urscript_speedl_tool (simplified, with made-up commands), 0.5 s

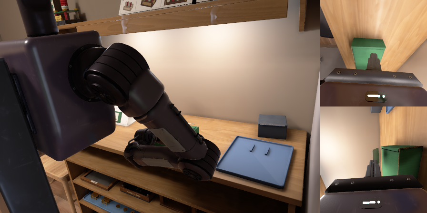R 30 434 902, 63 17 76, -9 98 -15, 0. L -118 420 1063, 36 93 -6, 48 -13 87, 0. Base. Camera 1368, -4 35 94, 99 12 0

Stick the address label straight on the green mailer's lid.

right: speedl(in_tool([-0.149, 0.011, 0.000, 0.00, 0.01, 0.01]), a=5)
right: rq_move(255)
left: speedl(in_tool([0.001, 0.000, 0.000, 0.00, 0.00, 0.00]), a=5)
left: rq_move(254)
set_base([0.000, 0.000, 0.000])
